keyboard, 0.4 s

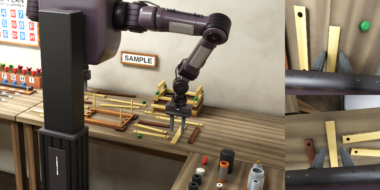R 183 690 1511, 0 100 0, -94 0 34, 37. L -328 718 2077, 0 100 0, 35 0 94, 35. Base. Camera 1535, 1 33 94, 100 -4 0

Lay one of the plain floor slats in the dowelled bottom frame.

L> r1 x35
